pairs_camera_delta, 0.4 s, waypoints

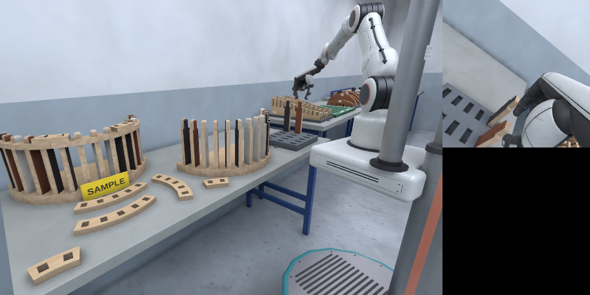R 512 -326 1456, 1 95 32, -70 -22 67, 24, tips 21 35 177, 21 99 178, 9 62 105, -14 57 94, -31 56 84. Base. Camera 402, -2 -95 -31

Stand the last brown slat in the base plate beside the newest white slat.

position x=-1 y=+18 z=+8 grip=-8 thumb thumb_x=+1 thumb_y=+4 thumb_z=-1 index index_x=+1 index_y=-3 index_z=+0 middle middle_x=+0 middle_y=+0 middle_z=-1 ring ring_x=+0 ring_y=+0 ring_z=+0 little little_x=+0 little_y=+0 little_z=+0 | base forward=+0 left=+0 turn_left=+0.0
